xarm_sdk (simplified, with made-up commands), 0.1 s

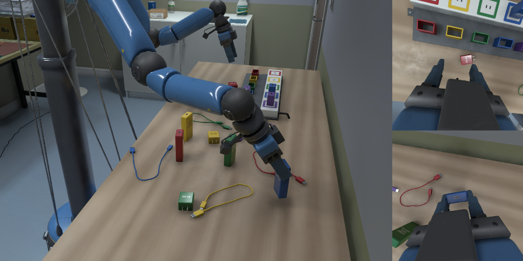R 567 -658 959, 55 3 -83, 5 -100 0, 45. L 601 194 989, 32 -12 -94, -33 -94 0, 63. Base. Camera 277 -1391 1478, 9 88 -48, 100 -10 0
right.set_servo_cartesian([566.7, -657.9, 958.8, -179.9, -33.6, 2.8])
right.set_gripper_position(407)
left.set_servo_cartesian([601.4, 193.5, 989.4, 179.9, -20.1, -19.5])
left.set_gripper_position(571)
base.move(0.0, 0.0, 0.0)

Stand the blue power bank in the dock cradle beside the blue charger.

right.set_servo_cartesian([575.2, -614.4, 974.3, -179.4, -34.1, 0.5])
right.set_gripper_position(320)
left.set_servo_cartesian([601.4, 194.0, 989.2, 179.8, -20.1, -19.5])
base.move(0.0, 0.1, 0.0)
